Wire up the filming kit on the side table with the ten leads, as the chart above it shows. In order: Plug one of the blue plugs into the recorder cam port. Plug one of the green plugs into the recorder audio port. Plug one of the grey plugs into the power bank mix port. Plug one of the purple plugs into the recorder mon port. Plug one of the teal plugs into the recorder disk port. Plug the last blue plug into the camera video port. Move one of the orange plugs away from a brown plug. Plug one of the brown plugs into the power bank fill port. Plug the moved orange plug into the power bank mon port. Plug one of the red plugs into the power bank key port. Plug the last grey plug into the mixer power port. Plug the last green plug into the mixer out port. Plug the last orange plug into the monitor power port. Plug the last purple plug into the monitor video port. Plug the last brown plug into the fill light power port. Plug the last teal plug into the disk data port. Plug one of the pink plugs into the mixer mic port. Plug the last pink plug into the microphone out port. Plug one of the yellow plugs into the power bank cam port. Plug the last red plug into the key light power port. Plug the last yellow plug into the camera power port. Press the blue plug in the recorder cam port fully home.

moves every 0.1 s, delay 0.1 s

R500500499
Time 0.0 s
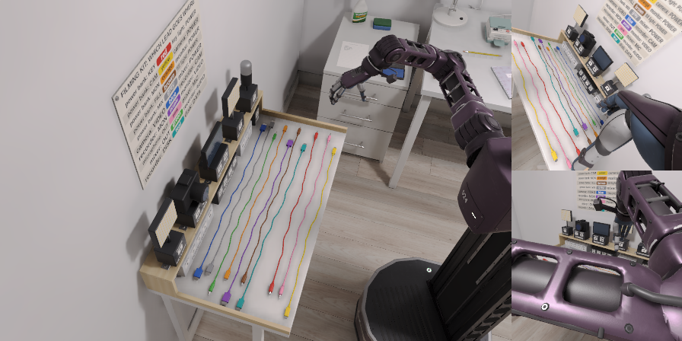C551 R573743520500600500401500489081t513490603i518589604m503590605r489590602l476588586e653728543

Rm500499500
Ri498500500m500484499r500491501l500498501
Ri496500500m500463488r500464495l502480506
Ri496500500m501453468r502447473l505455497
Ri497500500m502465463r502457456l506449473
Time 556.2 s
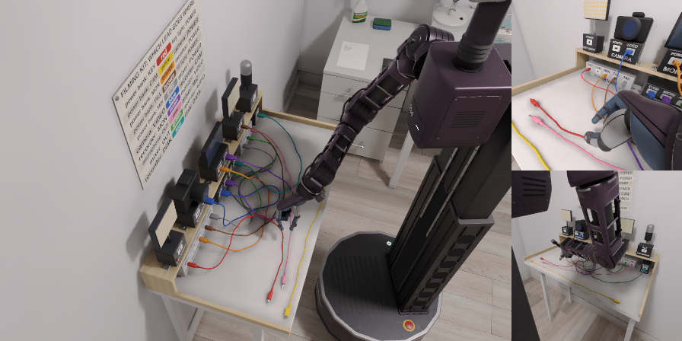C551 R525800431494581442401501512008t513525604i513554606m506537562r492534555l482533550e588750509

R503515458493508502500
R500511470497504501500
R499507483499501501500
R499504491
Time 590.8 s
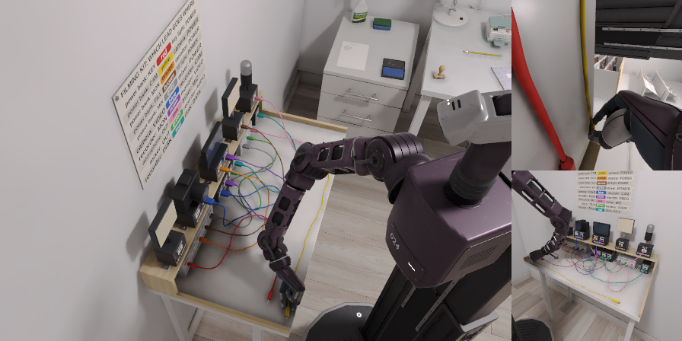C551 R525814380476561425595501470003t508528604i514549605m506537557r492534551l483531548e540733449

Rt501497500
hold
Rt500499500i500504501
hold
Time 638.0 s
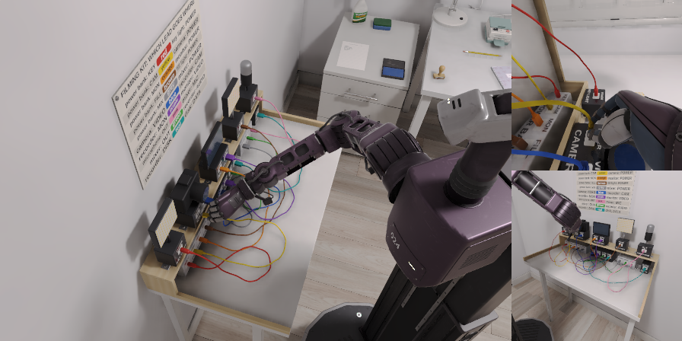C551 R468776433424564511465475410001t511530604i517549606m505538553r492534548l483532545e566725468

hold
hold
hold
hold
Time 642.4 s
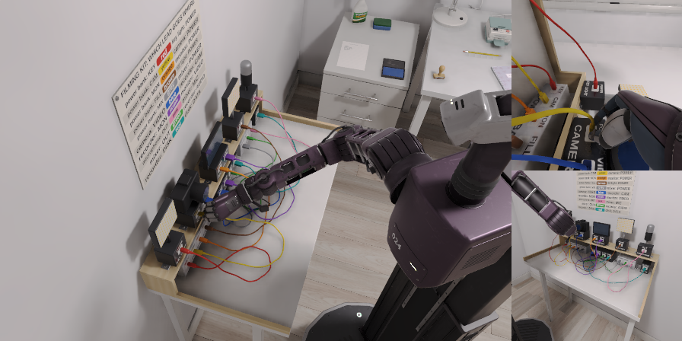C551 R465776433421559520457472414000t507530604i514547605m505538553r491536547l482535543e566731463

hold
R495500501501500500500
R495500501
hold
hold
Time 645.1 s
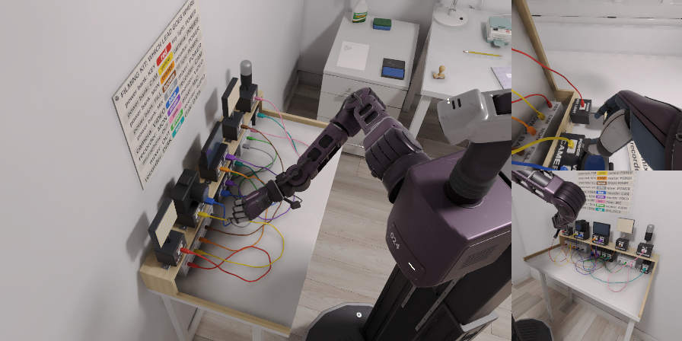C551 R490763425424562521459479411030t512510604i513569605m506537563r491534555l482533550e573705479

R547495477510491489500
R543496478509492490500e498483505
R537496482507494492500e518500500
R526497487504496495500e523507498
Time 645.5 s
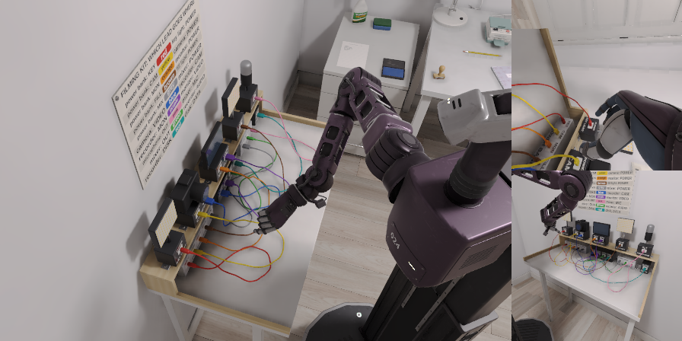C551 R509761417431569521467496406033t512508604i513570605m506537563r491534555l482533550e573698481

R516498492503498497500e516506498
R507500495e507503500
hold
R499500498
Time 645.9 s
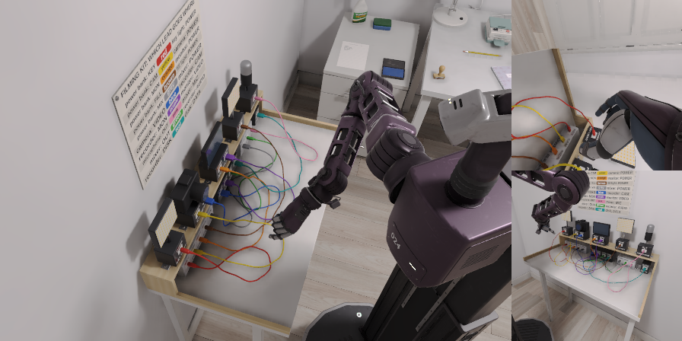C551 R515761414433571522469500405033t512508604i513570605m506537563r491534555l482533550e577699481

hold
hold
Rt504502501i500503500m500500501
Rt526516499i501516498m499499513r500499506l500500501
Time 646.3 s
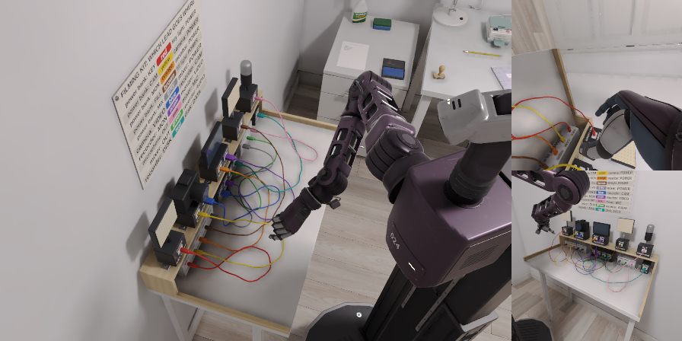C551 R515761414433571522469500405033t513508604i513571605m506537563r491534555l482533550e577699481

Rt543536488i505531491m498524538r499506527l500499511
Rt541553473i507540481m498569536r496540545l493517534
Rt516560462i508532480m499585511r494577528l486553532
Rt491548467m500564488r495577501l481568509
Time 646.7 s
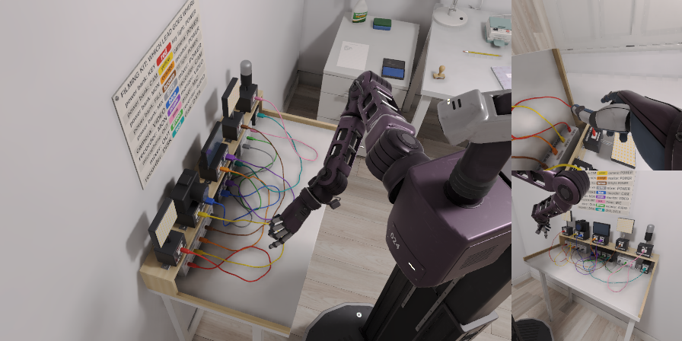C551 R515761414433571522469500405032t564560580i519612589m503597605r487571602l477549584e577699481

Rt484527482i503508492r498546484l489552489
Rt490510494i501498502m500507495r500515489l496521487
Rt498497504i499463517m500485509r501495503l501504496
Rt499485514i496426504m501437512r503455515l503482511
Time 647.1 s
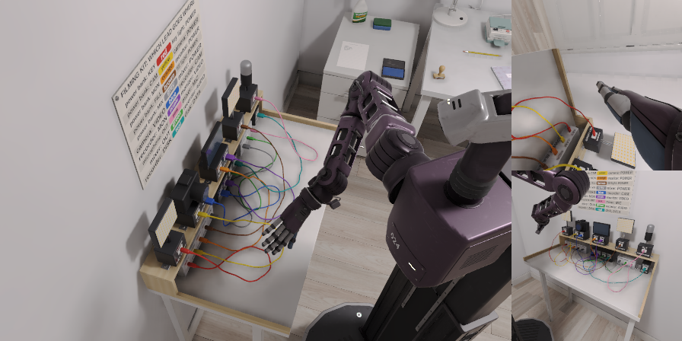C551 R515761414433571522469500405017t549586564i522609591m503620594r486615588l465600575e577699481

Rt490477519i495425468m501413480r505421493l511446507
Rt481475516i497456454m501433451r505428459l515434480
Rt483482510r503461452l510454462
Rt490491504r501492471l507484467
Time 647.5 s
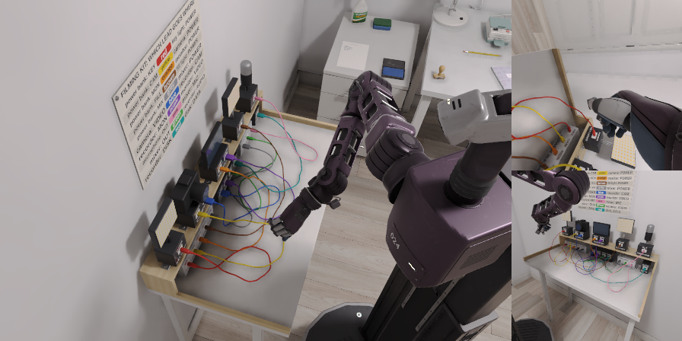C551 R515761414433571522469500405000t536562583i517535559m504533566r491532570l477536572e577699481

Rt496497500i500500497m500501494
Rt499498500r500501495l501500495
R500502502499501499500r500501496l500501497e511503498
R502505507499504498500t502498500e525508496
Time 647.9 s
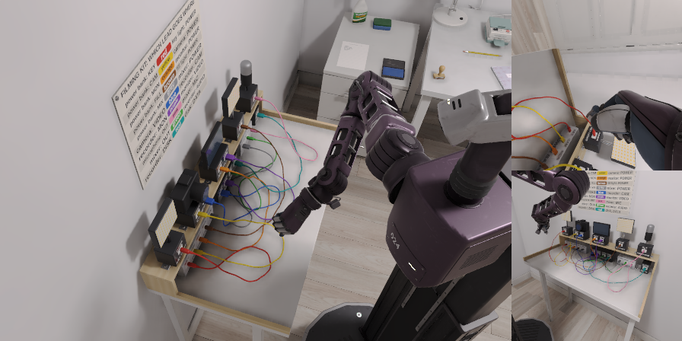C551 R515761414433571522469500405000t529556585i517535554m505534554r492531551l481531548e577699481

R504508515498509496500t499499500e538513491
R505512523496515493500t499500500e542513489
R505516528493520491500e536512487
R503519529491524490500e525510489
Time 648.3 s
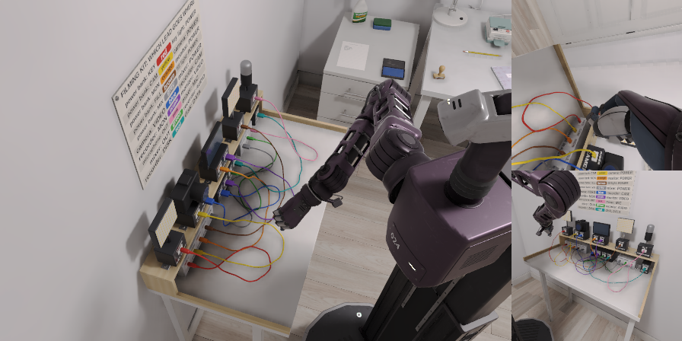C551 R517765422442577528455498411000t529555585i517535554m505534554r492531550l481531546e590704478

R500520528489527489500e516511490
R496520527488528490500
R494521524487528491500
R493521522487528493500
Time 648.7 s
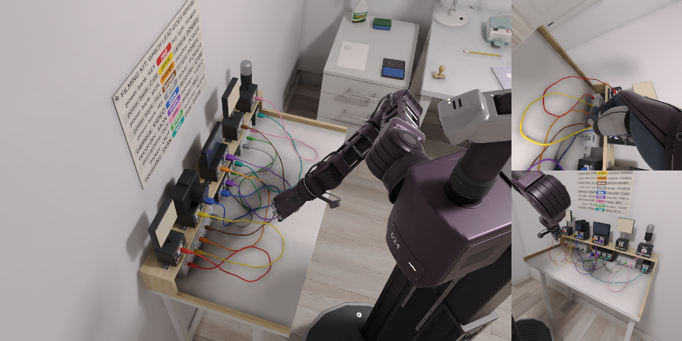C551 R517775435469590531422494438000t529555585i517535554m505534554r492531550l481531546e598710472

R491521521486527494500
R490522520485527496500
R488523519485527498500
R487524519485528499500
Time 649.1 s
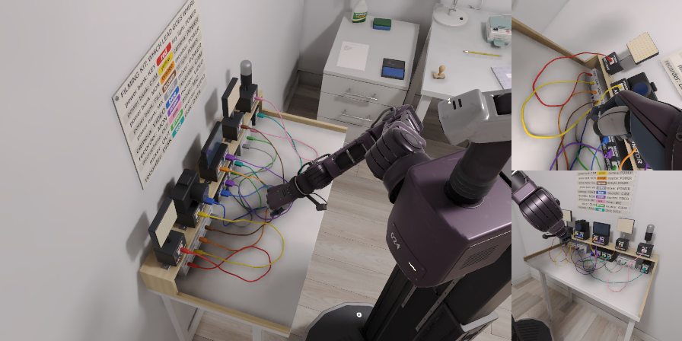C551 R513784444485597520404491474000t529555585i517535554m505534554r492531550l481531546e600720466

R486525519485528500500
R486528520485527502500
R486528521487525503500
R487526519489521504500
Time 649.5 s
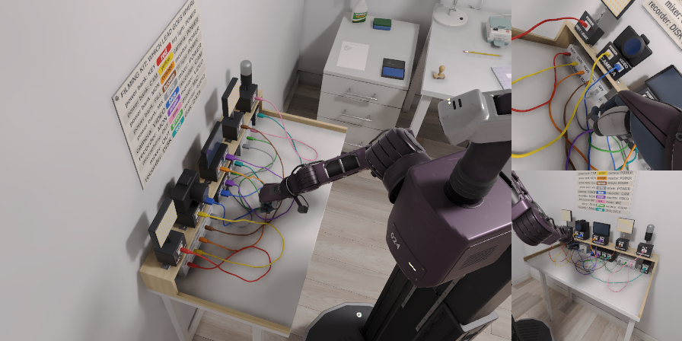C551 R508796452488599504402488514000t529555585i517535554m505534554r492531550l481531546e598732456

R489522515492516504500
R493515510496510502500
R496508505499505501500
hold
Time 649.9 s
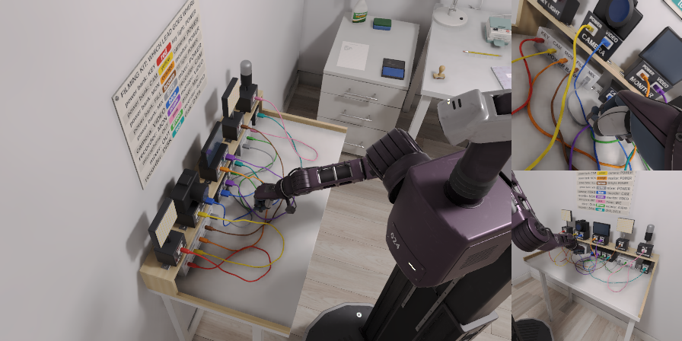C551 R504802457485599498406486531000t529555585i517535554m505534554r492531550l481531546e596738451

R500500500
hold
hold
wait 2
R493506501499502500500
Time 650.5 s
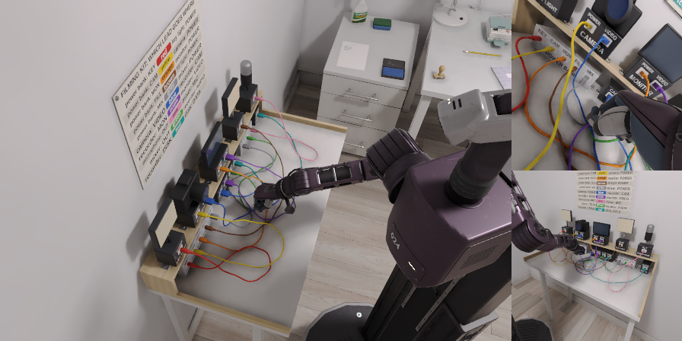C551 R504803457485599498406486531000t529555585i517535554m505534554r492531550l481531546e596738451

R486513504499504500500
R477522508498508501500
R472527511498510501500
R473524510498508501500
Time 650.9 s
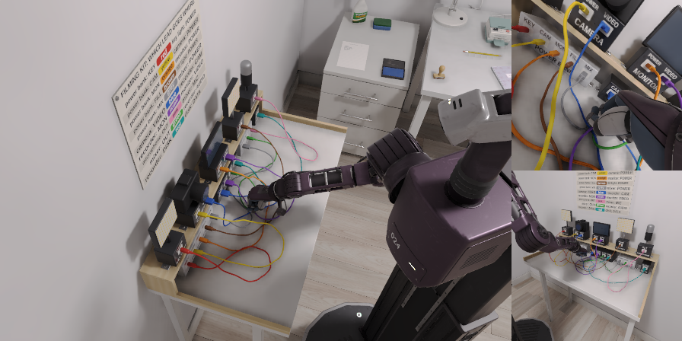C551 R498809460484599497409486539000t529555585i517535554m505534554r492531550l481531546e590741448

R478517507499505500500
R485510506500502500500
R489505504
R490503504
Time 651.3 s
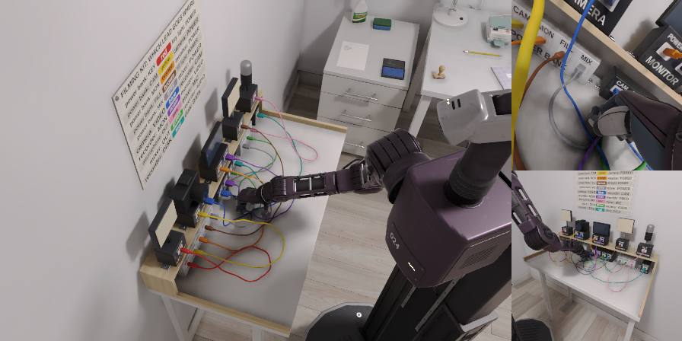C551 R489816463483598496412486545000t529555585i517535554m505534554r492531549l481531546e576745445

R490503504
R489502503r500501500
R491501503
R494500502
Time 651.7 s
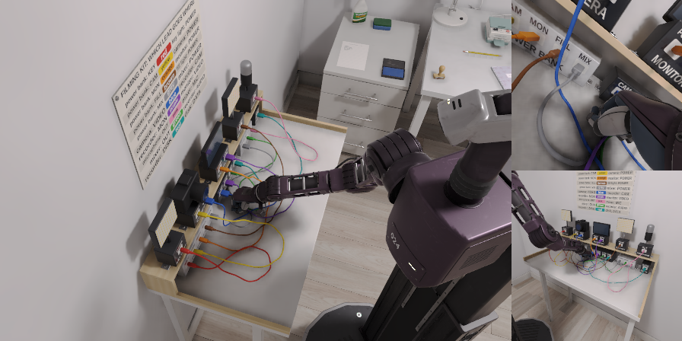C551 R485817465483598496412486545000t529555585i517535554m505534554r492532549l481531546e571745445

hold
hold
hold
R497499499
R495499499
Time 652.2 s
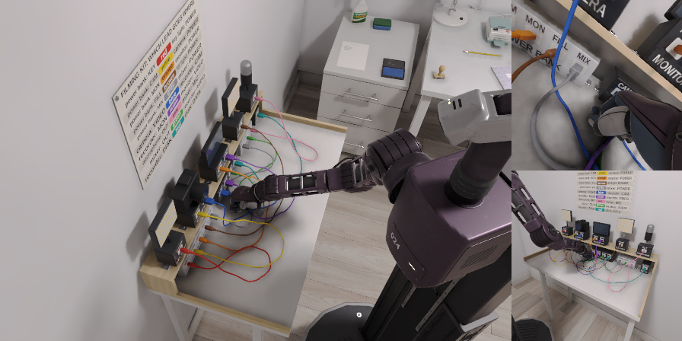C551 R485817465483598496412486545000t529555585i517535554m505534554r492532549l481531546e570745445

R494499499
R493499500r499500501
R493499500l501500499
R493498501
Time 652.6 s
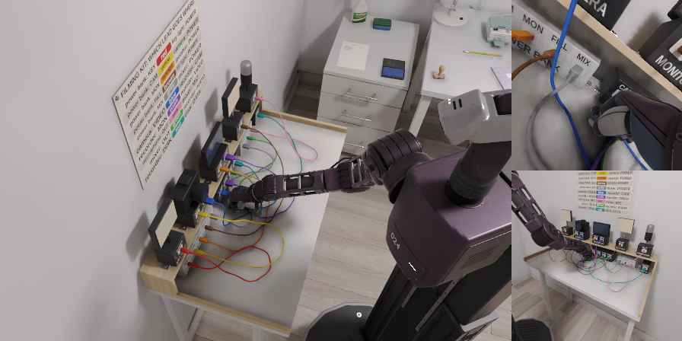C551 R483817465483598496412486545000t529555585i517535554m505534554r491531549l481531546e568745445

R493498501
R492498501
Rr500501502
hold
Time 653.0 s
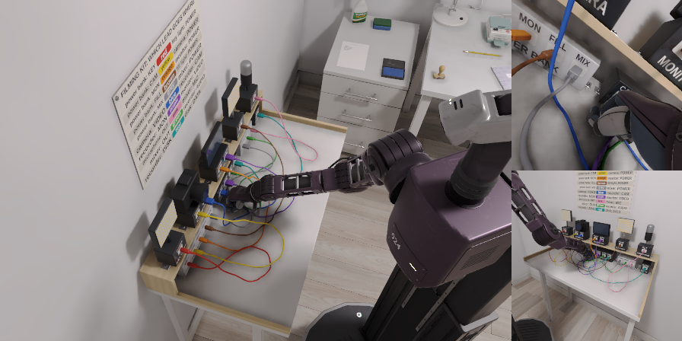C551 R482818466482598497412486545000t529555585i517535554m504534554r491531548l482531545e567745445

hold
R494497500l500500501
Rr500501503
R493497500m500499499
R492497500
Rr500502503l500501500
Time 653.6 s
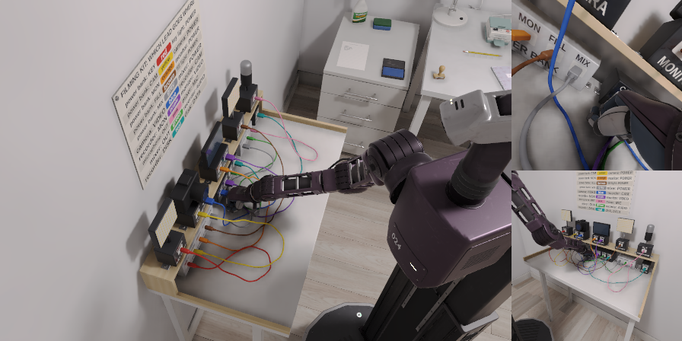C551 R481818466482598497412485545000t529555585i517535554m504534553r491531549l482531546e566745444

R492496500
R492496500m500501501
hold
hold
R491496500l501500500
